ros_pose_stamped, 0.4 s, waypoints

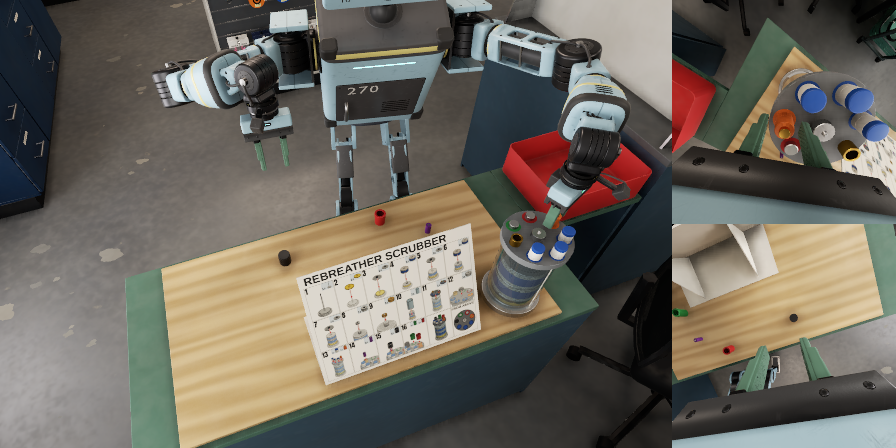R 451 -307 367, 25 3 -97, 13 -99 0, 44. L 637 322 290, 0 -1 -100, 59 -81 1, 42. Base. Camera 1232 -197 1084, -63 2 -78, 9 99 -5
right_pose: {position: {x: 0.4507, y: -0.3066, z: 0.3672}, orientation: {x: -0.990, y: -0.065, z: -0.128, w: 0.009}}
right_gripper: {position: 0.0435}
left_pose: {position: {x: 0.6368, y: 0.3224, z: 0.2896}, orientation: {x: 0.950, y: 0.311, z: -0.003, w: 0.004}}
left_gripper: {position: 0.0424}
base: {forward: 0.0000, left: 0.0000, turn_left: 0.000}

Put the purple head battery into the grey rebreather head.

right_pose: {position: {x: 0.4506, y: -0.3066, z: 0.3671}, orientation: {x: -0.990, y: -0.064, z: -0.129, w: 0.009}}
left_pose: {position: {x: 0.6321, y: 0.3181, z: 0.3287}, orientation: {x: 0.950, y: 0.311, z: -0.001, w: -0.001}}
base: {forward: -0.0002, left: 0.0002, turn_left: 0.000}
